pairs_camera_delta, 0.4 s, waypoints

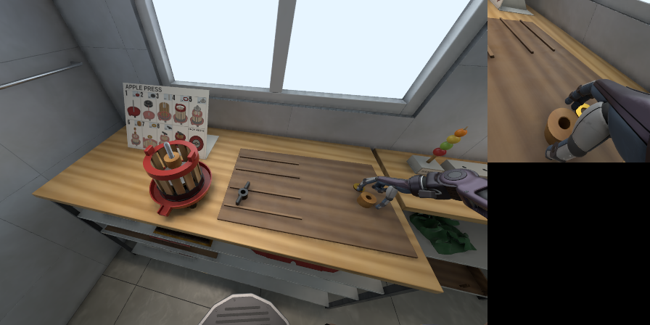R 438 119 565, -35 74 57, -29 -67 68, 63, tips 13 1 105, 20 77 105, 5 77 105, -8 34 55, -18 33 50. Base. Camera 527, 0 -71 -70

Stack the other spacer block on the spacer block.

position x=+0 y=+6 z=+6 rotation rx=+0.0 ry=+0.1 rz=+0.0 grip=+1 thumb thumb_x=+0 thumb_y=+0 thumb_z=+0 index index_x=+0 index_y=+0 index_z=+0 middle middle_x=+0 middle_y=+0 middle_z=+0 ring ring_x=+0 ring_y=+0 ring_z=+0 little little_x=+0 little_y=+0 little_z=+0
